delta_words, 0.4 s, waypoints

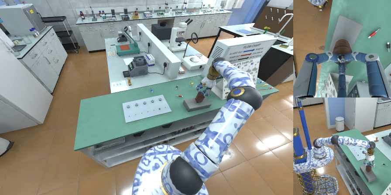R 427 580 574, 1 100 2, -8 -1 100, 12, tips 0 -14 132, 13 7 133, -11 6 132. Base. Camera 733, 0 74 67, 100 0 0

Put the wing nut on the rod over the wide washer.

R up 10 ccw 1 open 6t500496500i502501500m497502500 B500500500
